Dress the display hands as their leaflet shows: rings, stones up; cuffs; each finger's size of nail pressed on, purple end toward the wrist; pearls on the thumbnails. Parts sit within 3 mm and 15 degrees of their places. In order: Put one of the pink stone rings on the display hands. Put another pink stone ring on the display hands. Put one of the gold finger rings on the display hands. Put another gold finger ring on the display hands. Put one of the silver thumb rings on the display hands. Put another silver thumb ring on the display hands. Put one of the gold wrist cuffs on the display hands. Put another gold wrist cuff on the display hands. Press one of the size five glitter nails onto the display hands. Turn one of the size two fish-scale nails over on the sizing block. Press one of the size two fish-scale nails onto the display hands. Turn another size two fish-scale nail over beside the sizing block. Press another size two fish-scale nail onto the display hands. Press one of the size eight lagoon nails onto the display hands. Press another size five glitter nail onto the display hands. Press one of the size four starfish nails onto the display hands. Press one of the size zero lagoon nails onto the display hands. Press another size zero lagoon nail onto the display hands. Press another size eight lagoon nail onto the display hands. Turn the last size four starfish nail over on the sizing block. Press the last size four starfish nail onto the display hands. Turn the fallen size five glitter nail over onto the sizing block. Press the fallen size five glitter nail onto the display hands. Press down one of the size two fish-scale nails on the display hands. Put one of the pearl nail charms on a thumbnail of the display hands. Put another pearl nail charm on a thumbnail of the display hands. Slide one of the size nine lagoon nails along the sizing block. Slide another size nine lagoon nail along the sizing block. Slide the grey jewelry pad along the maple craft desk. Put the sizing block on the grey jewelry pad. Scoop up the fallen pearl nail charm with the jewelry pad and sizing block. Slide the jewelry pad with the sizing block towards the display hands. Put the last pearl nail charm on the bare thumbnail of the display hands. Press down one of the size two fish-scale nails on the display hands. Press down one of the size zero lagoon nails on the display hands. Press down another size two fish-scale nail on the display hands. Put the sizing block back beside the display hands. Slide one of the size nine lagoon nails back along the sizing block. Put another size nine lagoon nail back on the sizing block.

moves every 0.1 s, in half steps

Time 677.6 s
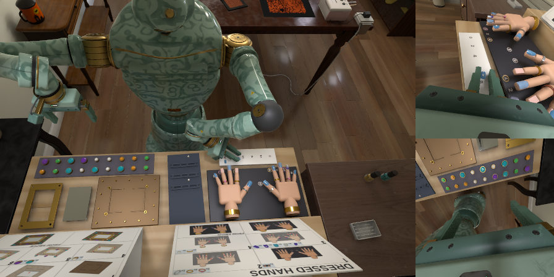C562 R400669353500600501400500494110e339637386 L540722346580554474468500405017e547644345

L500502502500498500500
L500504502500496500500
L500506502500494500500
L500508502502492500500
L500506502502494500500
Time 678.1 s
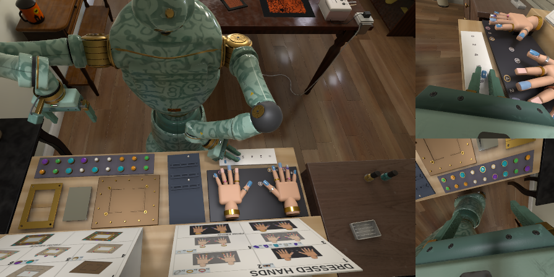C562 R400669353500600501400500494110e339637386 L540723347581554478473501404017e546645344

L500504500500496502500
hold
hold
hold
L500500500500500500493
hold
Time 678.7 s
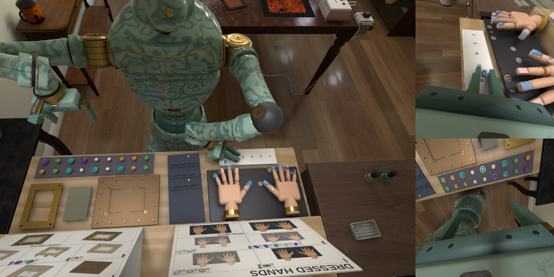C562 R400669353500600501400500494110e339637386 L539724346581555479475501403017e547645344

hold
hold
hold
hold
hold
L502498502500500500507
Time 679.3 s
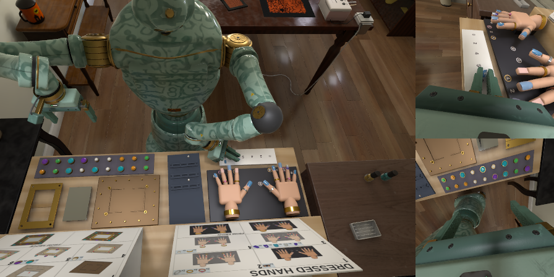C562 R401669353500600501400500494110e339637386 L540724346581555479475501403010e547645344

hold
hold
hold
hold
hold
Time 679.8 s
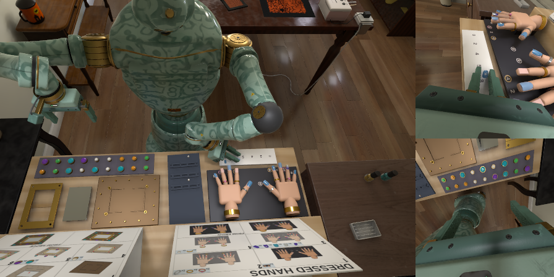C562 R401669353500600501400500494110e339637386 L540724346581555479475501403017e547645344

L500500502
hold
hold
hold
hold
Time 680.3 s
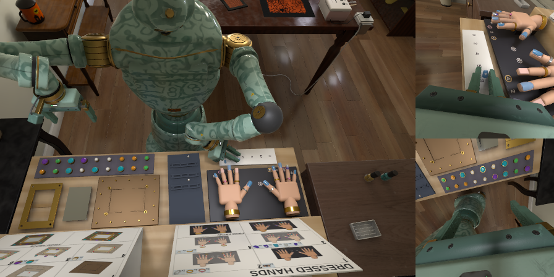C562 R401669353500600501400500494110e339637386 L540724347581555479475501403017e547645344

hold
hold
hold
L500498498
L498498496
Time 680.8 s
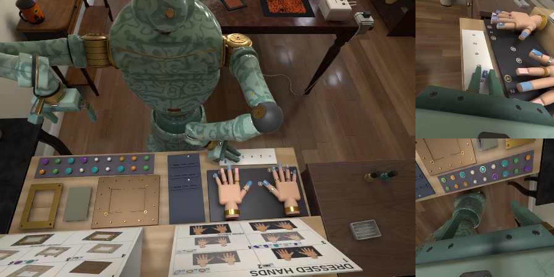C562 R401669353500600501400500494110e339637386 L540724346581555479475501403017e547645344

hold
L500500500
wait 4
L500500500
hold
hold
hold
L500500500500500500493
hold
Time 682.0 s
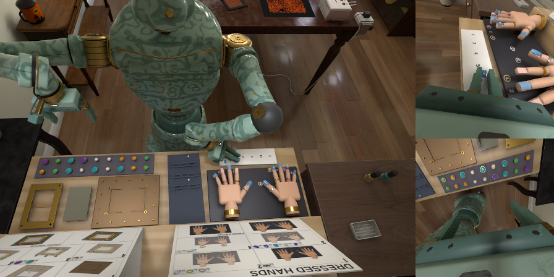C562 R400669353500600501400500494110e339637386 L539724346581555479475501403011e547645344

hold
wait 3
L500490500
L500482502500498504500
L504482504503492522500e565492520
L506486504505488542500e621504541
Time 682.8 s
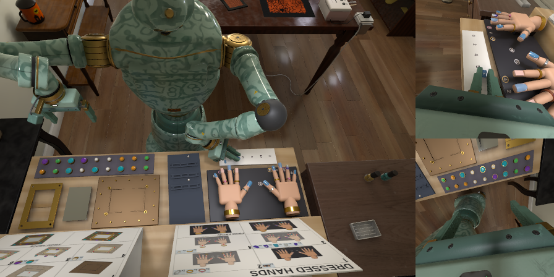C562 R400669353500600501400500494110e339637386 L539721346577561482477500403012e553643346

L510492504506484556500e650520564
L510496506506482562500
L510498506506480566500
L508498506504480566500
L510500504502480564500
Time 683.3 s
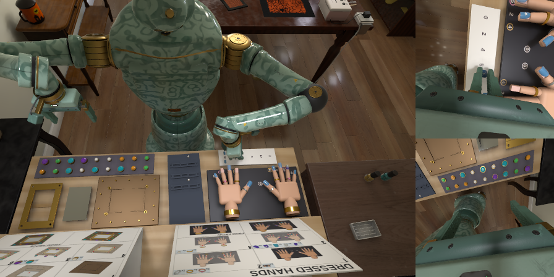C562 R401669353500600501400500494110e339637386 L542720347533594495495497400012e591652371

L508502504498480566500
L508502504494478566500
L508502506492476564500
L506504506488476562500
L506506504486474562500
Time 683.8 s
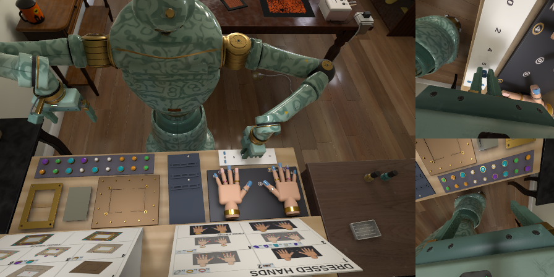C562 R401669353500600501400500494110e339637386 L544720348475596490519494402012e608657405

L506508504484472562500
L506508506482472563500
L506506504484472558500
L506506502485474552500
L506506502489480538500
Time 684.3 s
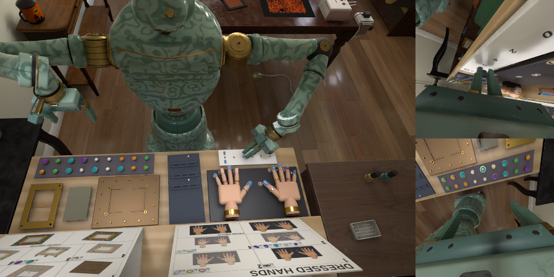C562 R401669353500600501400500494110e339637386 L546722348434567465545497411012e609654427

L504504502493488522500
L500502502496494510500
hold
L498500500500500502500
hold
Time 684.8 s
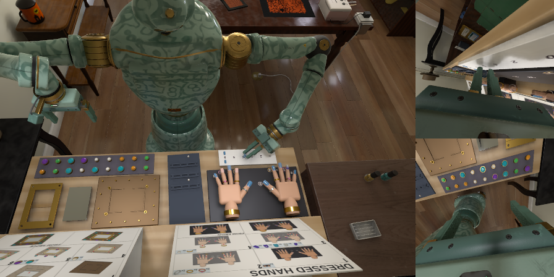C562 R401669353500600501400500494110e339637386 L547722348430558458551499414012e609654430

hold
L500500502
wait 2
L500502500
hold
L500504502
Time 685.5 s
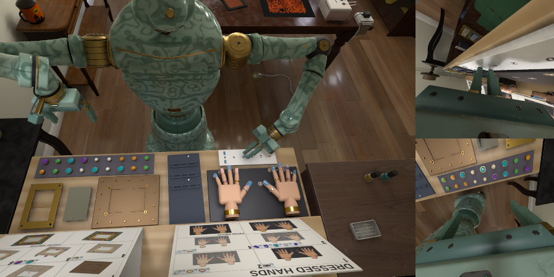C562 R401669353500600501400500494110e339637386 L547723348430558459551499414012e609655429

L500504502
hold
L500500500500500500508
hold
hold
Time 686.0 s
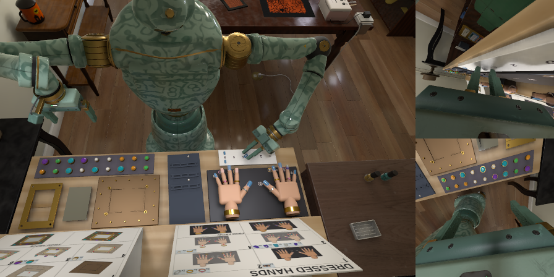C562 R401669353500600501400500494110e339637386 L547723348430558459551500414020e609655429

hold
hold
L500492502
L500484502500502498500
L500484500498516490500
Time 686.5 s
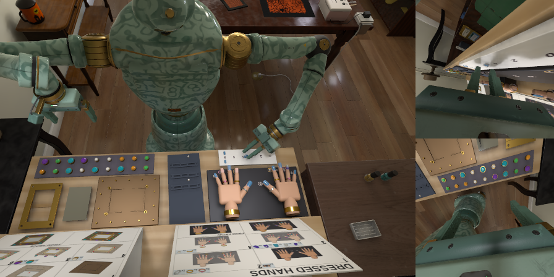C562 R401669353500600501400500494110e339637386 L547721349430559460549499413020e609654430

L498488500495530480500
L498494500493544470500
L500496500491552462500
L500498500489556460500
L500500500489558460500
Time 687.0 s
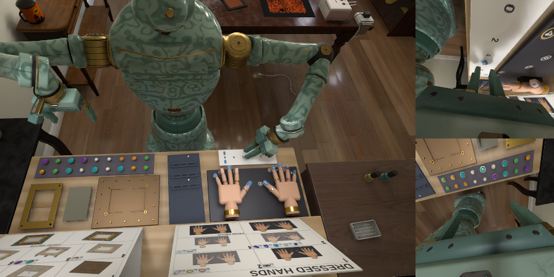C562 R401669353500600501400500494110e339637386 L546720349439578485502482402020e609655421

L500500498489556460500
L500500498491556460500
L498500500491556460500e492504438
L498500502489556460500
L498500502489558460500
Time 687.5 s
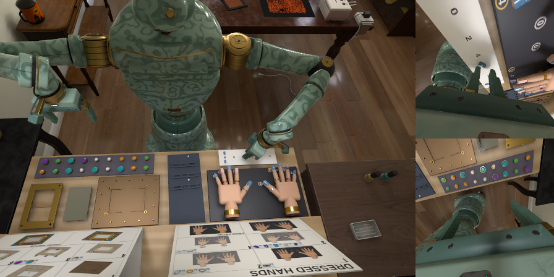C562 R401669353500600501400500494110e339637386 L546721348470595501445483418020e608657406

L500500502491556462500
L498500500491550466500e482494444
L498500500493542470507
L500500500495530478500
L500500502496520486500
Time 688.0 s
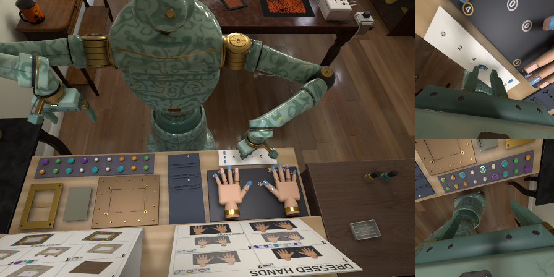C562 R400669353500600501400500494110e339637386 L546721348497600501415498447027e604656393

L500500502498510492500
hold
hold
L500498500500500500500
hold
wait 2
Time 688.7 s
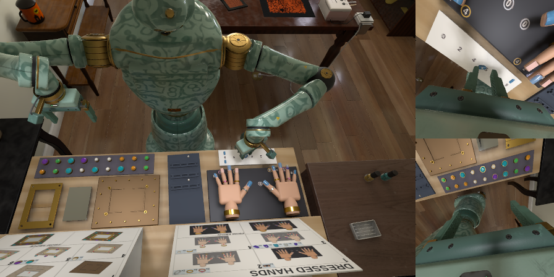C562 R401669353500600501400500494110e339637386 L546721348500600500414500450027e604656392

L502506502500494500497
L504512504500488500500
L506516504500482500500
L506520504500482500500
L504518504498490500500
